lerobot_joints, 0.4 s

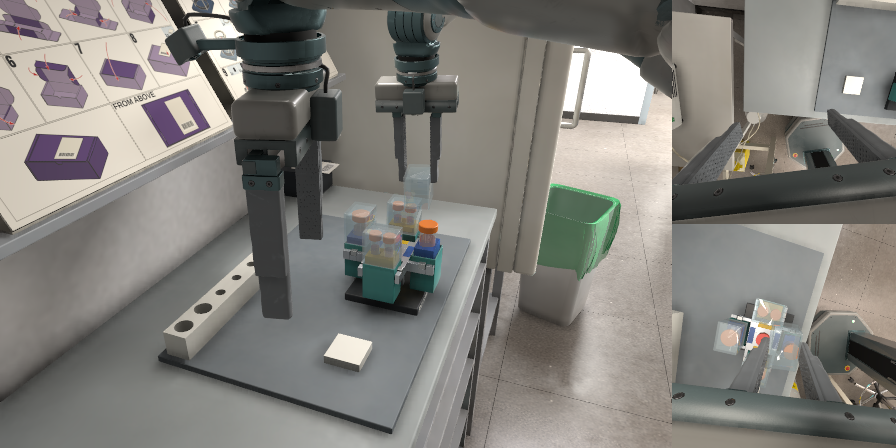R joints 124 43 -120 114 -69 81 -21, 528 -255 1144, -6 -8 -100, -99 13 5, 43. L joints 122 33 -112 90 -64 87 -129, 635 204 1230, 0 0 -100, 0 -100 0, 128. Torso joints 787. Base. Camera 523 620 1484, 15 -88 -45, -99 -16 -2
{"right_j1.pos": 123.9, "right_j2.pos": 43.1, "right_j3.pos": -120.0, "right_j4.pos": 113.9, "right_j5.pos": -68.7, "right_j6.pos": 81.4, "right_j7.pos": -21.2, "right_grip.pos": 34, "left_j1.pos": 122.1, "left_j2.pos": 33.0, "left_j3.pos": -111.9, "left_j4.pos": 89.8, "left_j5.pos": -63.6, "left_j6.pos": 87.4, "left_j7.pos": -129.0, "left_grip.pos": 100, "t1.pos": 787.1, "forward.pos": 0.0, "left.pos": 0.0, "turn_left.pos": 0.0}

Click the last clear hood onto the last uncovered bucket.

{"right_j1.pos": 122.6, "right_j2.pos": 38.7, "right_j3.pos": -120.2, "right_j4.pos": 116.0, "right_j5.pos": -67.5, "right_j6.pos": 78.5, "right_j7.pos": -9.4, "right_grip.pos": 26, "left_j1.pos": 122.1, "left_j2.pos": 33.0, "left_j3.pos": -111.9, "left_j4.pos": 89.9, "left_j5.pos": -63.6, "left_j6.pos": 87.4, "left_j7.pos": -129.0, "left_grip.pos": 100, "t1.pos": 787.9, "forward.pos": 0.0, "left.pos": 0.0, "turn_left.pos": 0.0}
